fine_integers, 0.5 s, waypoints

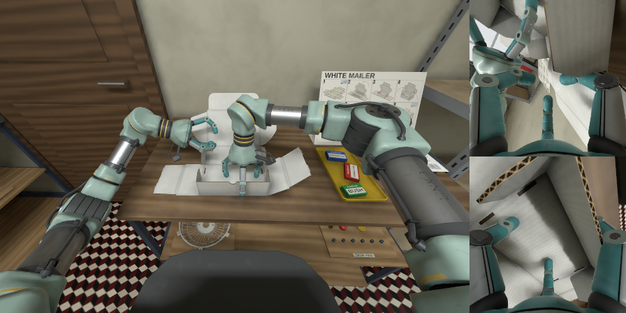R 493 -19 21, -13 1 -99, -48 87 7, 104, tips 0 -58 146, 54 30 146, -51 32 146. L 596 75 111, 13 -92 -36, 43 38 -82, 42, tips 0 29 133, 25 -15 133, -25 -15 133. Base. Head 1 42. Camera 106 2 472, 75 1 -67, 1 -100 0
49256,-1930,2068,7594,-29223,-581,10416,0,-5825,14627,5364,3018,14586,-5139,3183,14598,59594,7456,11102,4133,23024,-15161,4217,0,2875,13268,2532,-1455,13253,-2545,-1452,13280,0,0,0,106,7264

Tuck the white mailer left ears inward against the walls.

49203,-2035,672,7540,-28971,-660,10379,0,-5953,14631,5096,3003,14636,-5262,3061,14685,55675,7822,10602,7067,21180,-14652,4207,0,2915,13263,2540,-1462,13246,-2555,-1454,13271,-3,13,3,111,7263
